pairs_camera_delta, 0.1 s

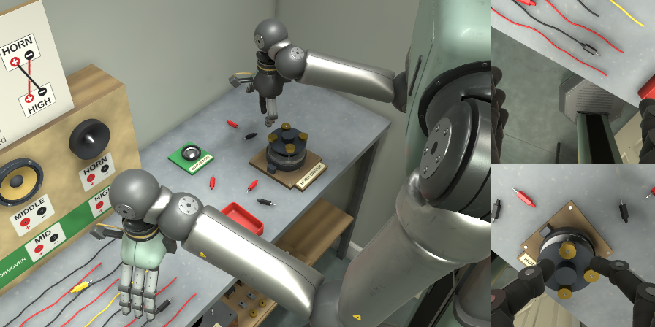R 54 -127 1266, -1 69 73, -23 -71 67, 33, tips 0 -27 144, 23 99 132, 0 24 146, -23 99 132. L -171 208 906, -1 69 72, 25 -69 67, 126, tips 0 76 145, 23 -74 147, 0 -74 147, -23 -74 147. Base. Camera 1001, 1 -69 -72

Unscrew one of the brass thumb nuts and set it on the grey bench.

R: position x=+8 y=+3 z=+1 rotation rx=-0.3 ry=+6.4 rz=+6.6 grip=+2 thumb thumb_x=+0 thumb_y=-1 thumb_z=+0 index index_x=+0 index_y=+3 index_z=-3 middle middle_x=+0 middle_y=+2 middle_z=+0 ring ring_x=+0 ring_y=+3 ring_z=-3 | L: position x=+0 y=+0 z=+0 | base forward=+0 left=+0 turn_left=+0.0
